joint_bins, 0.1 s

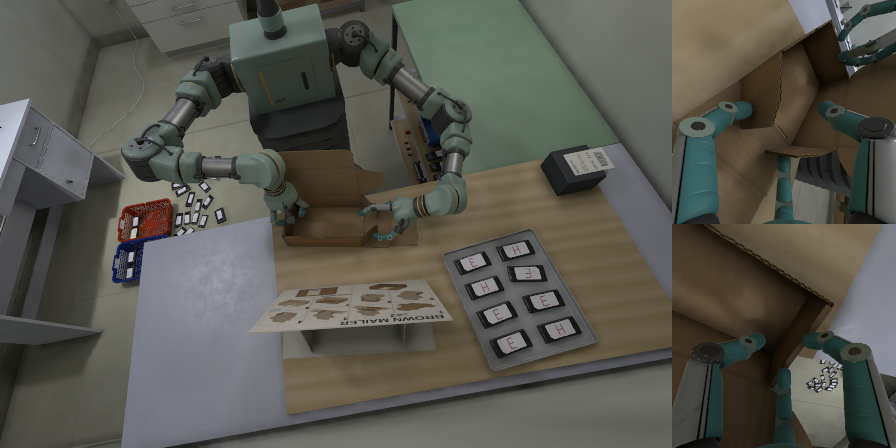R joints 105 25 -103 109 -109 96 -23, 449 -81 947, 0 -1 -100, -25 -97 1, 50, tips 0 -33 146, 28 16 147, -28 17 147. L joints 62 44 -61 75 -84 98 -112, 509 162 904, -21 -82 -53, -13 -51 85, 83, tips 0 51 147, 42 -24 147, -42 -24 147. Torso joints 326. Base. Camera 926 90 1785, -44 -4 -90, 17 98 -13

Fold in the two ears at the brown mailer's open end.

128 128 128 128 128 128 127 95 128 128 128 128 128 128 128 128 128 126 129 130 132 129 124 133 146 128 128 128 128 128 128 128 128 128 128 128 128 128
